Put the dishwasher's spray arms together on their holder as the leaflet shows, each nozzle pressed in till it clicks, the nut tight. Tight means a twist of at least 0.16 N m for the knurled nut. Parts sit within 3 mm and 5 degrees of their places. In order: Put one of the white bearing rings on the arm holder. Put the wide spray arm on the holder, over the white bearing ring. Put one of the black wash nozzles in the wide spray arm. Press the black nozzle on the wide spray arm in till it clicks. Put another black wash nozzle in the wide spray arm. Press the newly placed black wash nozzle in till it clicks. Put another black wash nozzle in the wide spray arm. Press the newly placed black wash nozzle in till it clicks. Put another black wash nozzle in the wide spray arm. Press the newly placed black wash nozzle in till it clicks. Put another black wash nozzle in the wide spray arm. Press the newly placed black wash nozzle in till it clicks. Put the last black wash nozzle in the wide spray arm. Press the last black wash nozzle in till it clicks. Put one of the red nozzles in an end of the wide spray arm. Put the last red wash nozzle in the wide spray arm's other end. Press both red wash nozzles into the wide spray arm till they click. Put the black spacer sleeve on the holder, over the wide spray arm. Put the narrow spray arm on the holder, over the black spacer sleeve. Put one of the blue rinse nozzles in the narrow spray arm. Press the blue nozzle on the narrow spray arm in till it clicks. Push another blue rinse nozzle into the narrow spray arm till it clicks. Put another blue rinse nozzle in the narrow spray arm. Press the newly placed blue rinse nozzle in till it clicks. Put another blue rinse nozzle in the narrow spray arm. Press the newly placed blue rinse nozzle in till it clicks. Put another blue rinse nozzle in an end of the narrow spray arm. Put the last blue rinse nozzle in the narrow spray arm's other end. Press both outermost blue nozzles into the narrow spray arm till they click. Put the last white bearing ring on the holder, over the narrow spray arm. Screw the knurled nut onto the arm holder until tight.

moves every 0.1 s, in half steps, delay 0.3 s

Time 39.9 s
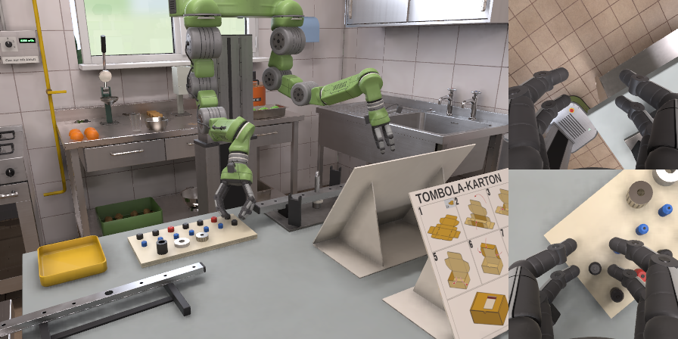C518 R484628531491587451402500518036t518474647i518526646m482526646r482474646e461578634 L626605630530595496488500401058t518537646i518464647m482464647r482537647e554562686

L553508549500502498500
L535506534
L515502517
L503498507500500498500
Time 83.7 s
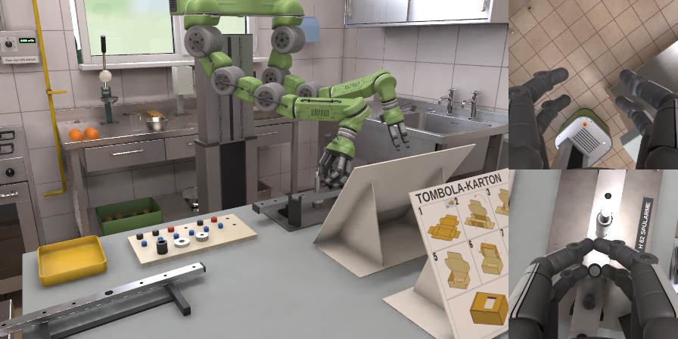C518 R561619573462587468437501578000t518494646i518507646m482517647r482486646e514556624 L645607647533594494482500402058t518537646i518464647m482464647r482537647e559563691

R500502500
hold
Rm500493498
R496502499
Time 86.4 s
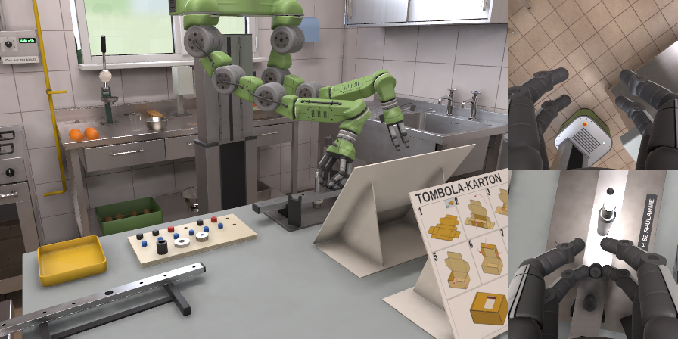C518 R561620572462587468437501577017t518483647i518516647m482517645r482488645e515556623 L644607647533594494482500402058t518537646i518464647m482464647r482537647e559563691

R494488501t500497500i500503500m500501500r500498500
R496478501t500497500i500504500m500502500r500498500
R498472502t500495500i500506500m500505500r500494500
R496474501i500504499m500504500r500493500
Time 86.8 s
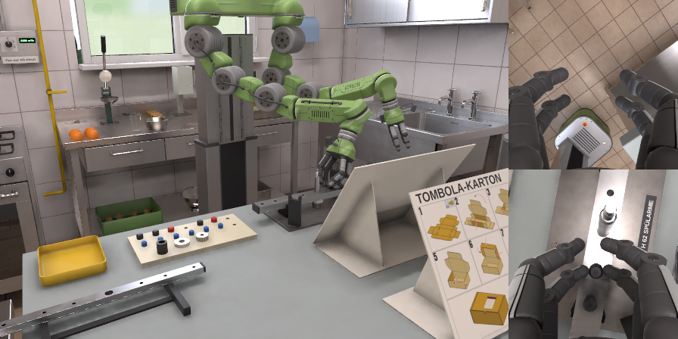C518 R561620572462587468437500577019t518482647i518517647m482519646r482486646e514556623 L645607647533594494482500402058t518537646i518464647m482464647r482537647e559563691

Rt500498500i500502500m500502501r500494501
R496494501m500499501
Rm500499500
hold
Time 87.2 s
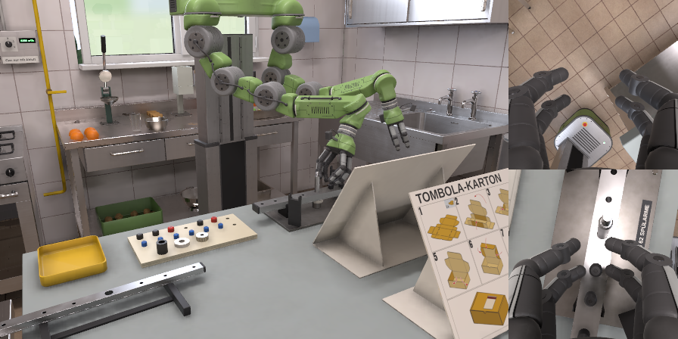C518 R561615572462587468437501577028t518478647i518522647m482523646r482481646e514555623 L645607647533594494482500402058t518537646i518464647m482464647r482537647e559563691

hold
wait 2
R494498499
hold
hold
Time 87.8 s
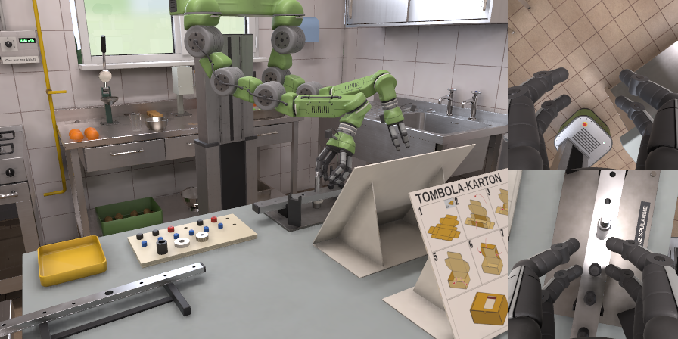C518 R561615572462587468437501578029t518477647i518523647m482522646r482478647e514555624 L645607647533594494482500402058t518537646i518464647m482464647r482537647e559563691

hold
Rt500507500i500494500m500489500r500512499
hold
Rm500488499r500512499
Rm500489498r500510498
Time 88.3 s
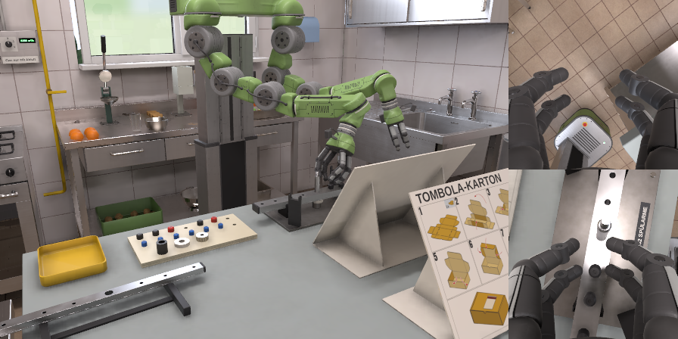C518 R561615572462587468437501578029t518478647i518522647m482522646r482479647e514555623 L645607647533594494482500402058t518537646i518464647m482464647r482537647e559563691

Rm500492498
hold
hold
hold
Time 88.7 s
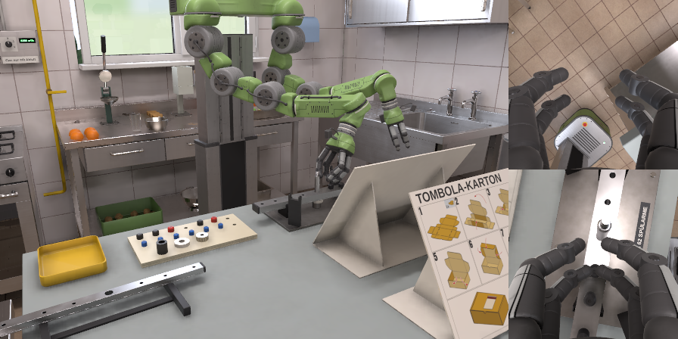C518 R561615572462587468437501578017t518484647i518517647m482509646r482492646e514555623 L645607647533594494482500402058t518537646i518464647m482464647r482537647e559563691

hold
R495502503
R493506507
R493506505
R493504503
R496506501
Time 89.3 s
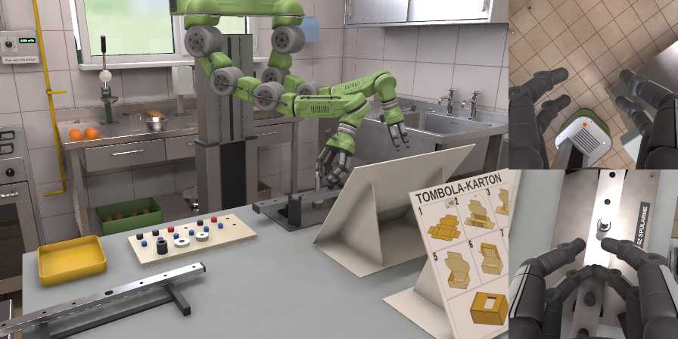C518 R560615572462587468437501577016t518484647i518517647m482507645r482493645e513556624 L645607647533594494482500402058t518537646i518464647m482464647r482537647e559563691

R496508501
R496512501
R496518501r500504499
R494520501m500495498r500505498
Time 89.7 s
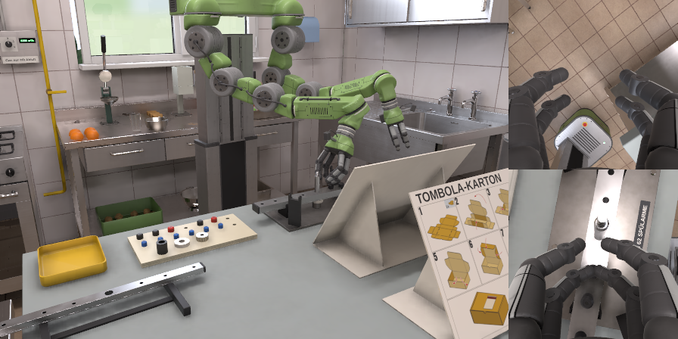C518 R560616573462587468437501577016t518484647i518517647m482507645r482494645e513556624 L645607647533594494482500402058t518537646i518464647m482464647r482537647e559563691

Rm500492497r500505498
Rm500488496r500505499
Rm500486495r500506499
R495510503m500489496r500504499
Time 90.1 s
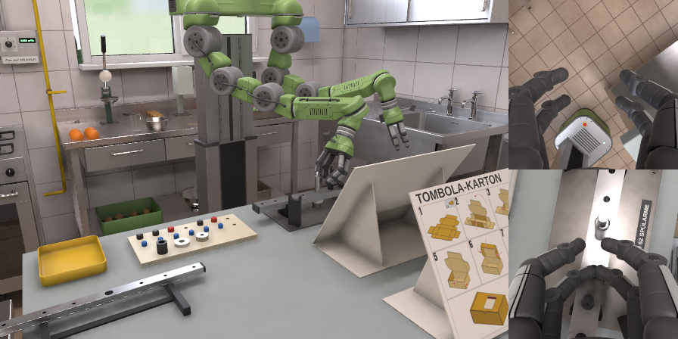C518 R560617572462587468437502577016t518484647i518517647m482508645r482495644e513556624 L644607647533594494482500402058t518537646i518464647m482464647r482537647e559563691

R496494501m500496499r500501500
R498474498t500499500i500501500m500501500r500500499
R503444480t500497500i500503500m500507500r500495500
R506424466t500492500i500508500m500513501r500486501
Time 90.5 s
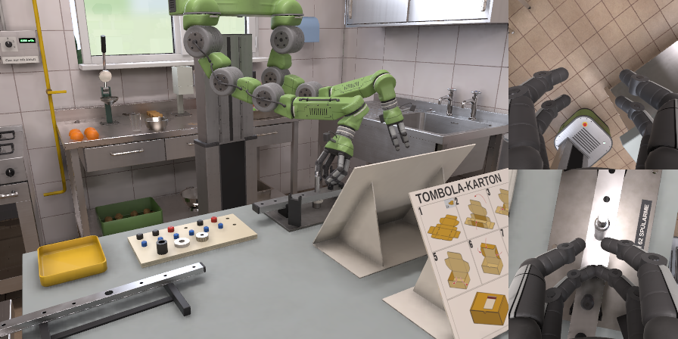C518 R560617573462587468437501577016t518484647i518517647m482507645r482494645e513556624 L645607647533594494482500402058t518537646i518464647m482464647r482537647e559563691

R502412450500498500500t500490500i500511500m500516501r500482502
R494410438500494500500t500493500i500507500r500485502
R480416428500494500500t500497499m500507500
R464426423500492500500r500496500
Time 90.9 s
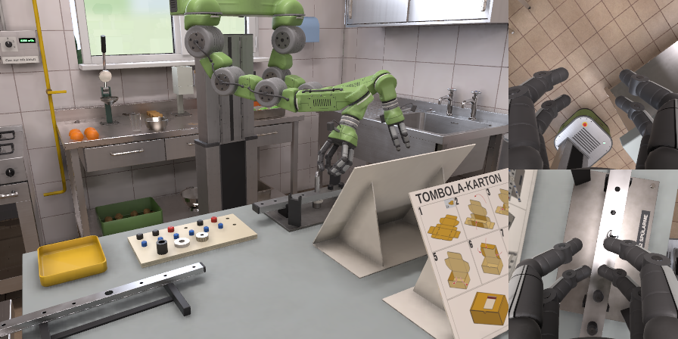C518 R562603566462587468436501577031t518477647i518523647m482519646r482483646e516548620 L645607647533594494482500402058t518537646i518464647m482464647r482537647e559563691

R444440422500490500500e473470467
R428454425500490502500i500499500m500501500e460486471
R414470431500490502500
R407484436500490500500
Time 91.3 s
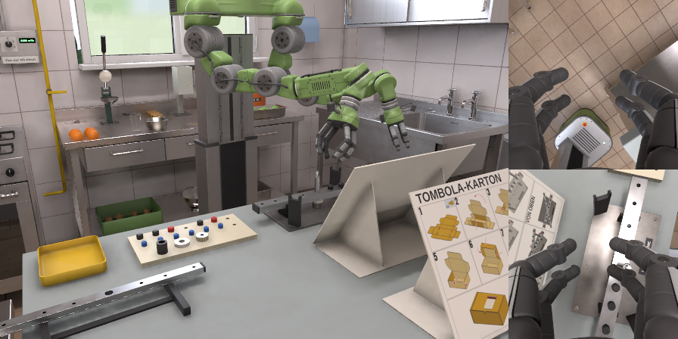C518 R555587549464587466432501573037t518474646i518527647m482525647r482475647e512540613 L645607647533594494482500402058t518537646i518464647m482464647r482537647e559563691

R401500441500490500500
R398510446500490502500
R396520454500490502500
R395526460498490500500
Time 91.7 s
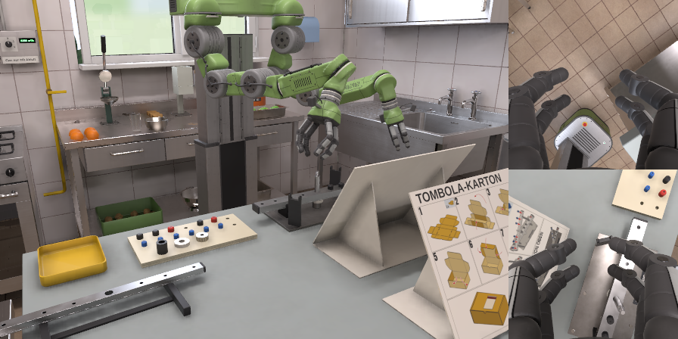C518 R539583536467587464427500568036t518474646i518526647m482526647r482474646e504542609 L645607647533594494482500402058t518537646i518464647m482464647r482537647e559563691

R394532466498490500500
R393536472500490502500
R394540478500492502500
R395546482500492502500
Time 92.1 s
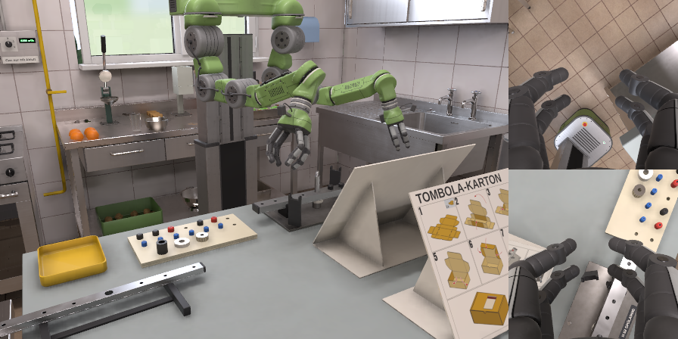C518 R518588526470587461422501562036t518474646i518526647m482526647r482474646e490550609 L645607647533594494482500402058t518537646i518464647m482464647r482537647e559563691

R398552489500492500500
R399556495500492500500
R402558502500494502500
R403562508498494502500
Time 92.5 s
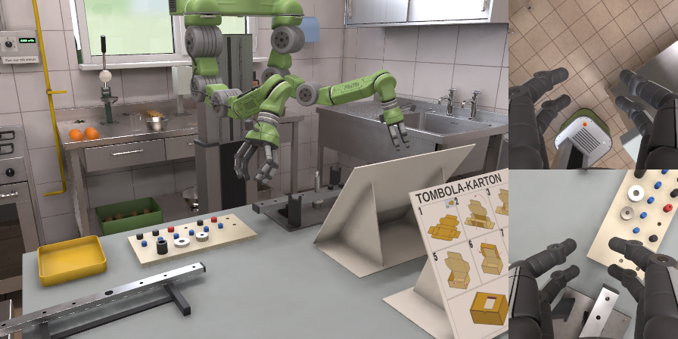C518 R493599521472587459417500556036t518474646i518526647m482526647r482474646e474561613 L644607647533594494482500402058t518537646i518464647m482464647r482537647e559563691

R408566519498494500500
R412568528500496500500
R421568535
R433566539500498502500
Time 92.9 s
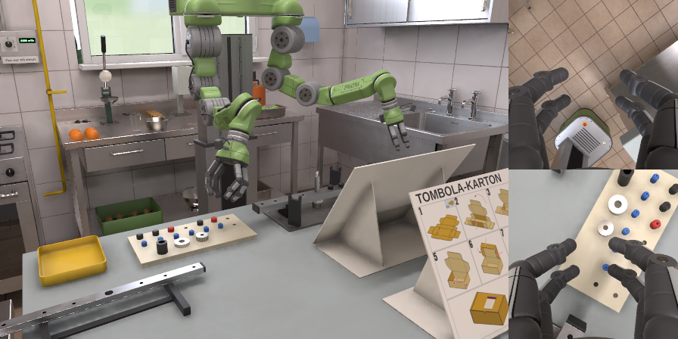C518 R475611522474587458415500553036t518474646i518526647m482526647r482474646e467568619 L644607647533594494482500402058t518537646i518464647m482464647r482537647e559563691

R451552536
R467536529
R483518517
hold
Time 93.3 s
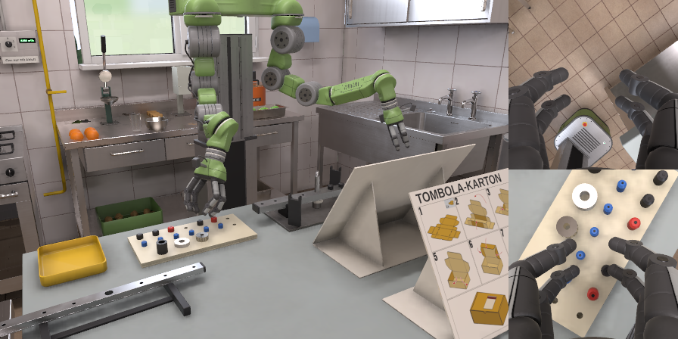C518 R460625529474587458414499551036t518474646i518526647m482526647r482474646e459575630 L644607647533594494482500402058t518537646i518464647m482464647r482537647e559563691

hold
hold
hold
R500498502
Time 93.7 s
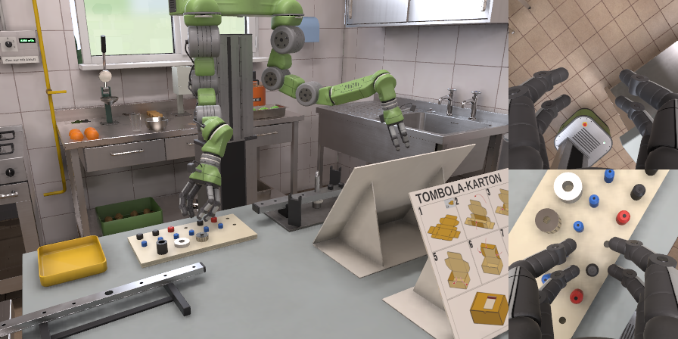C518 R457628532474587457414499551036t518474646i518526647m482526647r482474646e458577634 L644607647533594494482500402058t518537646i518464647m482464647r482537647e559563691

R502498502
hold
hold
hold
R500510502t500504500i500494499m500495500r500505500
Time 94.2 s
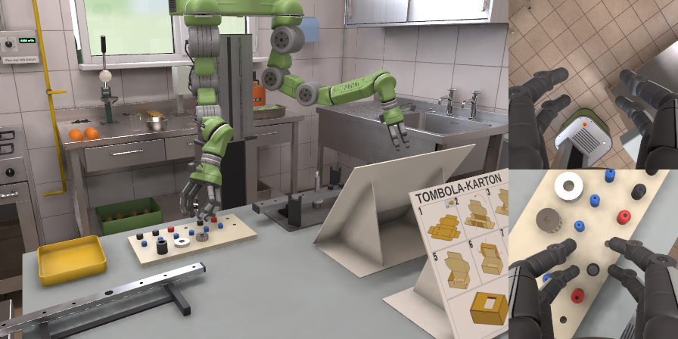C518 R457628532474587457414499551036t518474646i518526647m482526647r482474646e458577634 L644607647533594494482500402058t518537646i518464647m482464647r482537647e559563691

R500518502
R500518502t500504500i500494500m500495500r500505500
R500510502t500504500i500495500m500495500r500505500
R500506502t500504500i500496500m500495500r500505500
R500502502t500504500i500495500m500495500r500505500
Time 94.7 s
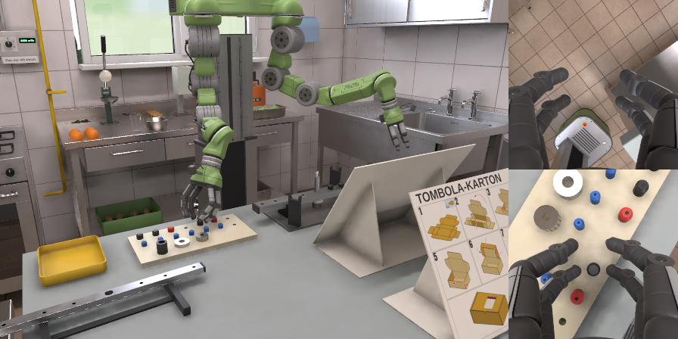C518 R457631532474587458414499551028t518477646i518521646m482522647r482478646e458577634 L644607647533594494482500402058t518537646i518464647m482464647r482537647e559563691

Rt500504500i500495500m500495500r500505500
Rt500504500i500495500m500495500r500505500
R500500502t500504500i500495500m500500499r500500499
R500502502t500504500i500495500m500500499r500500499
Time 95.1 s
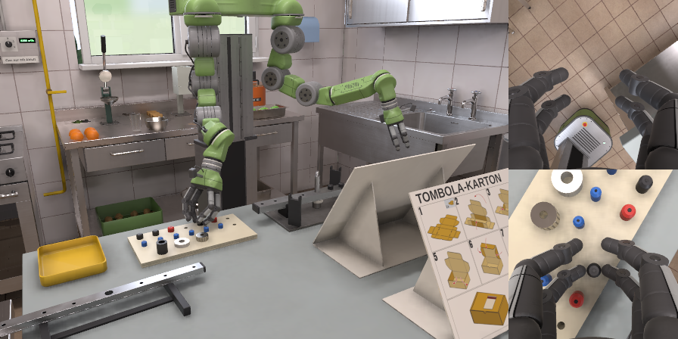C518 R457632532474587457414499551017t518482646i518516647m482517647r482483647e458577634 L644607647533594494482500402058t518537646i518464647m482464647r482537647e559563691

R498504502t500504500i500495500
Rt500504500i500495500
Rt500504500i500495500m500501500r500499500
Rt500504501
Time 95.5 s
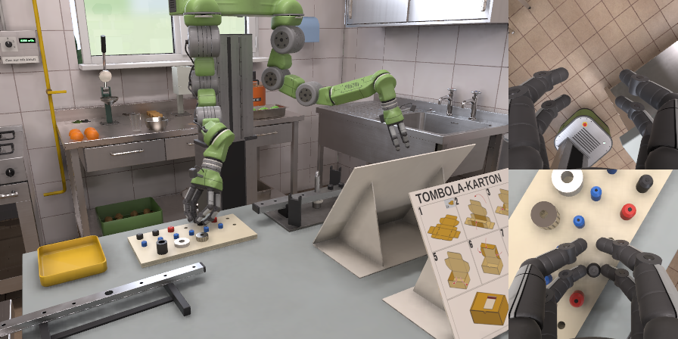C518 R457632532474587457414499551006t518487646i518510647m482517646r482484646e458578634 L644607647533594494482500402058t518537646i518464647m482464647r482537647e559563691

Rt500504501
R500496502t500503500
R500482502t500506496i500488494m500491497r500509497
R504464503t500504498i500492497m500494499r500506499
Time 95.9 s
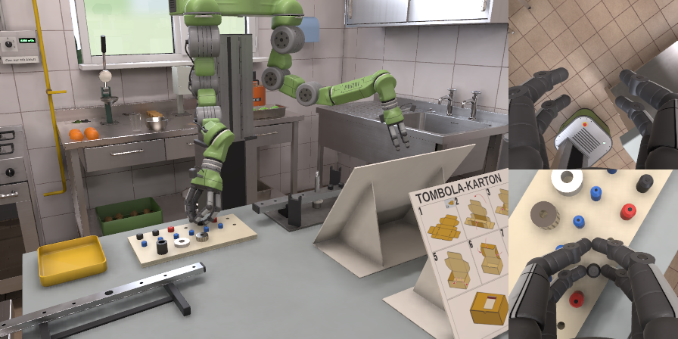C518 R457632532474587457414499551000t518491647i518506647m482517646r482483646e458578634 L644607647533594494482500402058t518537646i518464647m482464647r482537647e559563691

R523452510500506500500i500492497
R546446518500510500500m500495499
R570450528500514500500t500504498
R586458533500516500500t500503498i500494498
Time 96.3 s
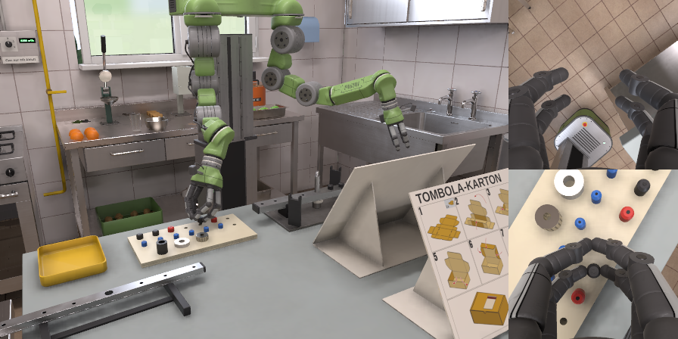C518 R458627532474587457414499551000t518493647i518505647m482516646r482484646e458576635 L644607647533594494482500402058t518537646i518464647m482464647r482537647e559563691

R595468536500516500500i500494497
R599476537500514498500
R599482537500514498500
R599482537500514500500
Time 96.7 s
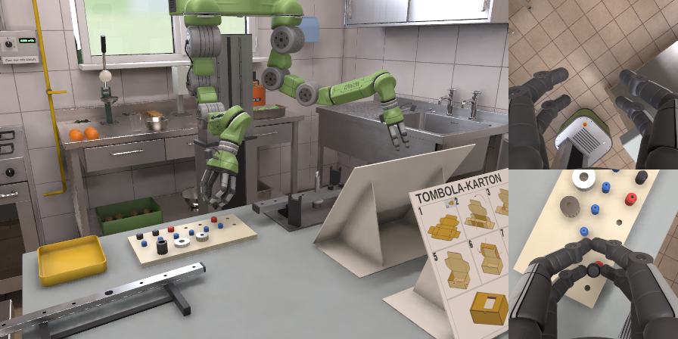C518 R474618538470586460420500560000t518492647i518504647m482516646r482484646e463573633 L644607647533594494482500402058t518537646i518464647m482464647r482537647e559563691

R599486539502514500500i500495498
R599488539502512498500
R599492537500512498500
R599494537500512498500
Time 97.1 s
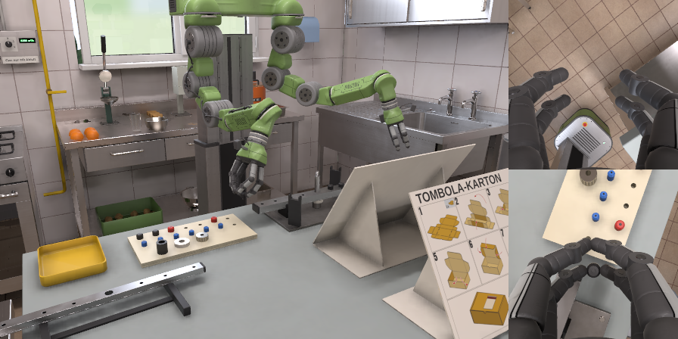C518 R495614546466586463426500568000t518492647i518504647m482516646r482484646e471570630 L644607647533594494482500402058t518537646i518464647m482464647r482537647e559563691

R599496539500510498500t500503499
R597498539500510498500i500495498
R593504536500508498500t500503498
R586506533t500503498i500496498
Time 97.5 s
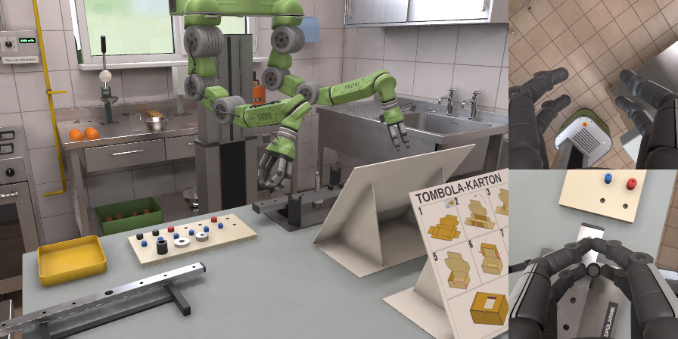C518 R516613554463586466433500574000t518492647i518504647m482516646r482484646e483566626 L645607647533594494482500402058t518537646i518464647m482464647r482537647e559563691

R566506527502502498500
R543504519
R519502509500500498500i500496498
Rt500502499
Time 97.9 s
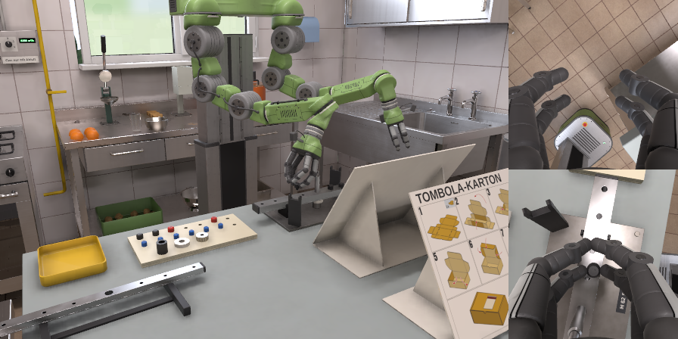C518 R534613560461586468436500577000t518492646i518504647m482516646r482484646e494563624 L645607647533594494482500402058t518537646i518464647m482464647r482537647e559563691

hold
hold
hold
hold
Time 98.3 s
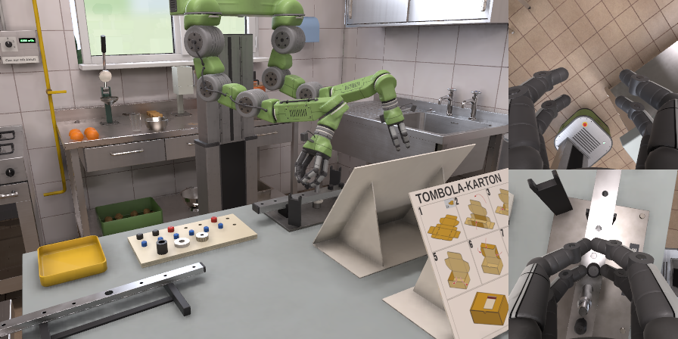C518 R540614563461587468437500578000t518491646i518504646m482516646r482484646e498561623 L645607647533594494482500402058t518537646i518464647m482464647r482537647e559563691

hold
hold
hold
hold
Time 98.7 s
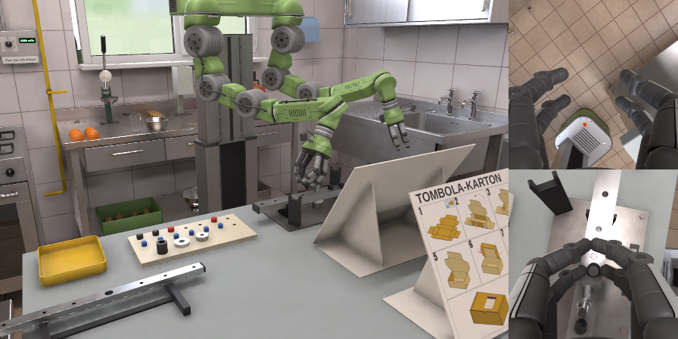C518 R540614563462587468437500577000t518491646i518504646m482516646r482484646e498561623 L645607647533594494482500402058t518537646i518464647m482464647r482537647e559563691

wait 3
R489502494
R480506486
R478510486
R483512491
R489510494
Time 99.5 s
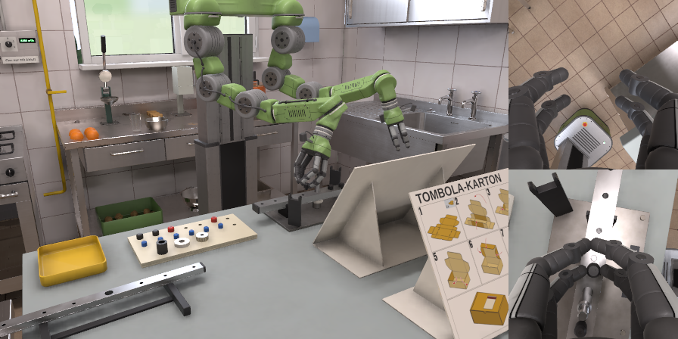C518 R538615561462587468437500577000t518491646i518504646m482516646r482484646e497562623 L645607647533594494482500402058t518537646i518464647m482464647r482537647e559563691

R494510497
R498508500
R498506502
R498506502
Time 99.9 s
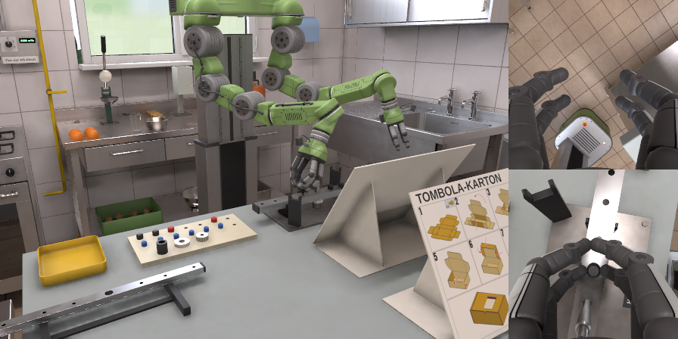C518 R536618560462587468437500577000t518491646i518504646m482516646r482484646e496564623 L645607647533594494482500402058t518537646i518464647m482464647r482537647e559563691

Ri500497498
R496504501
hold
hold
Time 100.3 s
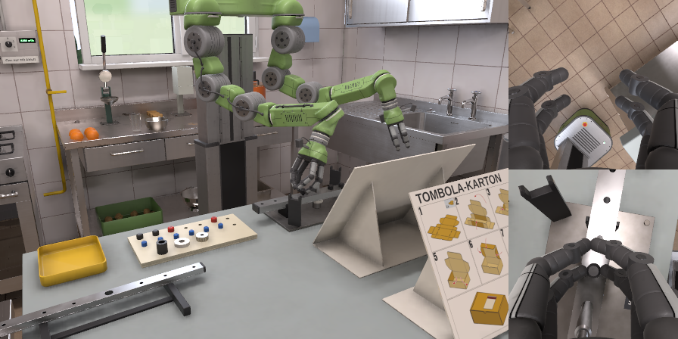C518 R536619560462587468437500577000t518491646i518504646m482515646r482484646e496564623 L645607647533594494482500402058t518537646i518464647m482464647r482537647e559563691

hold
hold
hold
hold
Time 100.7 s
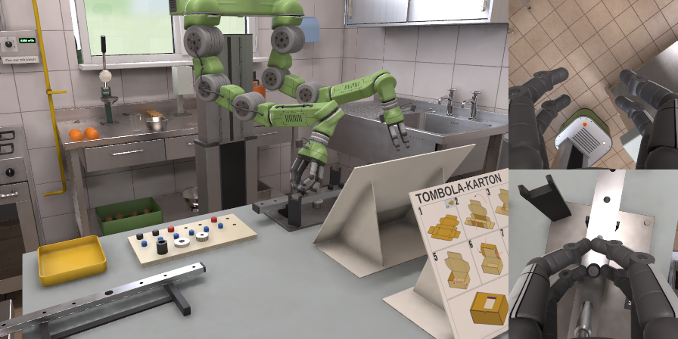C518 R536619560462587468437501577000t518491646i518504646m482515646r482484646e496564623 L645607647533594494482500402058t518537646i518464647m482464647r482537647e559563691

Rt500490500i500510500m500491499r500509499
Rm500485494r500515494
Rt500493501i500510501
Ri500507501
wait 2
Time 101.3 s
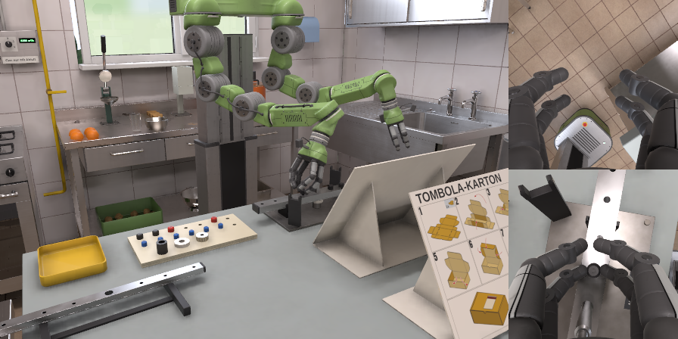C518 R536619560462587468437501577013t518483646i518512646m482515646r482485647e496564623 L645607647533594494482500402058t518537646i518464647m482464647r482537647e559563691

hold
hold
hold
R496506501
R496512501
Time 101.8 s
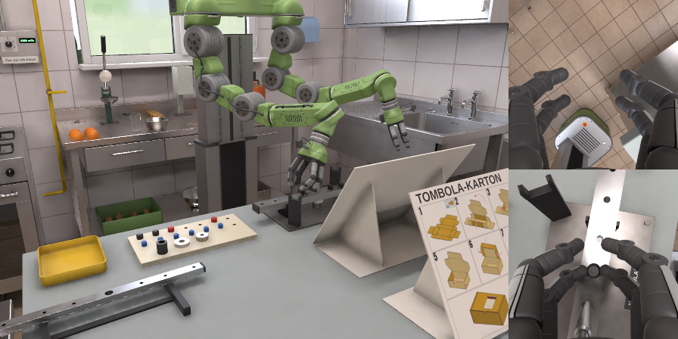C518 R536619560462587468437501577019t518483647i518517647m482515646r482485646e496564623 L645607647533594494482500402058t518537646i518464647m482464647r482537647e559563691

R496516501
R494518501
R494516501
R494516501
hold
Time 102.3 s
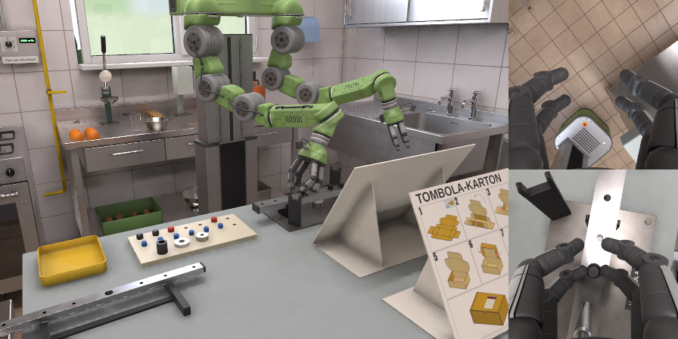C518 R537620560462587468437501577019t518483647i518517647m482515645r482486646e496564622 L645607647533594494482500402058t518537646i518464647m482464647r482537647e559563691

R492516501
hold
Rt500501500i500499500
R494512501m500489497r500510497
